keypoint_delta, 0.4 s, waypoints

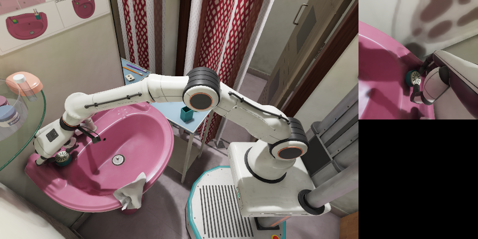R -439 748 421, -22 95 21, -73 -2 -68, 25, tips 23 34 155, 24 97 157, 9 64 91, -14 61 81, -30 59 74. Base. Camera 1572, 5 75 65, 100 -7 0

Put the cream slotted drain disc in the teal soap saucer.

R500499499503500504496500498t500497500i500503500m500499501r500500500l501500500
